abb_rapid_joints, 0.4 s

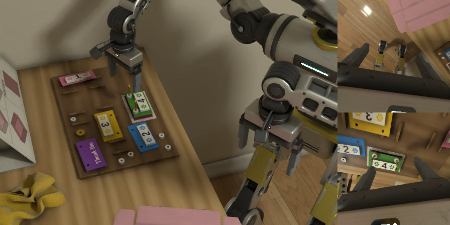R joints 15 124 -40 115 -66 59 8, 274 -490 109, -1 -1 -100, -10 -100 1, 91. L joints 112 22 -85 95 -68 101 -105, 400 49 268, 0 0 -100, 0 -100 0, 110. Torso joints 352. Base. Camera 1176 400 1159, -57 -46 -68, -63 77 1
T_ROB_R: MoveAbsJ [14.5,124.0,-39.9,114.9,-66.3,59.2,7.6], vmax, fine, tool0;
T_ROB_R: g_MoveTo 91.5;
T_ROB_L: MoveAbsJ [112.0,22.3,-84.9,94.5,-68.2,101.3,-104.5], vmax, fine, tool0;
T_ROB_L: g_MoveTo 110.0;
Set_torso [351.7];
Set_base [0.0,0.0,0.0];

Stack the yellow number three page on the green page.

T_ROB_R: MoveAbsJ [11.7,114.5,-28.8,111.3,-74.1,68.8,-31.7], vmax, fine, tool0;
